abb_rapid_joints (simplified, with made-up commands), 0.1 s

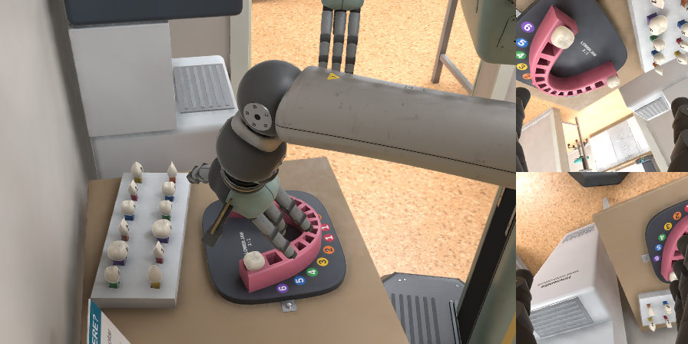R joints 118 12 -99 128 -70 20 118, 337 -1 271, 0 0 -100, 0 100 0, 126, tips 0 -75 145, 23 74 147, 0 74 147, -23 74 147. L joints 62 84 -65 107 -67 22 -87, 465 370 201, 15 -52 -84, 89 -29 34, 126, tips 0 76 145, 23 -102 130, 0 -74 147, -23 -102 130. Torso joints 784. Camera 364 1017 790, 9 -77 -63, -99 -12 2
T_ROB_R: MoveAbsJ [118.1,12.0,-99.1,128.4,-70.2,19.5,117.6], v10, fine, tool0;
T_ROB_R: g_MoveTo 126.1;
T_ROB_R: Set_thumb [0.0,-75.3,145.1];
T_ROB_R: Set_index [23.0,73.6,146.7];
T_ROB_R: Set_middle [0.0,73.6,146.7];
T_ROB_R: Set_ring [-23.0,73.6,146.7];
T_ROB_L: MoveAbsJ [62.4,84.5,-65.2,106.8,-67.1,22.4,-87.5], v10, fine, tool0;
T_ROB_L: g_MoveTo 126.1;
T_ROB_L: Set_thumb [0.0,75.5,145.0];
T_ROB_L: Set_index [23.0,-101.7,130.0];
T_ROB_L: Set_middle [0.0,-74.1,146.5];
T_ROB_L: Set_ring [-23.0,-101.7,130.0];
Set_torso [784.0];

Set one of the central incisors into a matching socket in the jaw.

T_ROB_R: MoveAbsJ [118.2,12.0,-99.1,128.4,-70.2,19.6,117.6], v10, fine, tool0;
T_ROB_L: MoveAbsJ [76.3,80.3,-78.9,106.5,-68.4,21.1,-80.6], v600, fine, tool0;
T_ROB_L: Set_thumb [0.0,75.8,144.9];
T_ROB_L: Set_index [23.0,-102.8,129.4];
T_ROB_L: Set_ring [-23.0,-102.8,129.4];
